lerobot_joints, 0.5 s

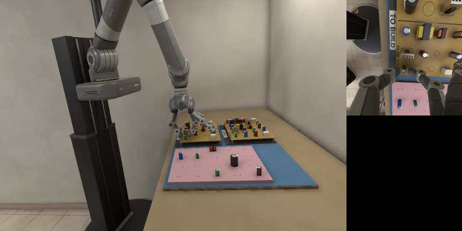R joints 16 37 16 130 -41 20 10, 456 -3 68, 0 0 -100, 95 30 0, 18, tips 0 -22 176, 30 122 160, 0 20 178, -30 124 158. Torso joints 901. Base. Camera 780 -785 381, -42 87 -26, 91 40 -10
{"j1.pos": 15.8, "j2.pos": 37.3, "j3.pos": 16.5, "j4.pos": 129.8, "j5.pos": -41.3, "j6.pos": 19.6, "j7.pos": 9.9, "grip.pos": 12, "thumb_x.pos": 0.0, "thumb_y.pos": -21.8, "thumb_z.pos": 175.8, "index_x.pos": 30.3, "index_y.pos": 121.6, "index_z.pos": 159.8, "middle_x.pos": 0.0, "middle_y.pos": 19.5, "middle_z.pos": 178.1, "ring_x.pos": -30.3, "ring_y.pos": 123.8, "ring_z.pos": 157.8, "t1.pos": 900.8, "forward.pos": 0.0, "left.pos": 0.0, "turn_left.pos": 0.0}

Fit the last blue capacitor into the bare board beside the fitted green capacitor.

{"j1.pos": 31.8, "j2.pos": 37.6, "j3.pos": 24.2, "j4.pos": 127.5, "j5.pos": -46.8, "j6.pos": 24.3, "j7.pos": -10.0, "grip.pos": 16, "thumb_x.pos": 0.0, "thumb_y.pos": -24.8, "thumb_z.pos": 175.8, "index_x.pos": 30.3, "index_y.pos": 124.8, "index_z.pos": 157.4, "middle_x.pos": 0.0, "middle_y.pos": 22.5, "middle_z.pos": 178.1, "ring_x.pos": -30.3, "ring_y.pos": 124.3, "ring_z.pos": 157.2, "t1.pos": 902.1, "forward.pos": 0.0, "left.pos": 0.0, "turn_left.pos": 0.0}
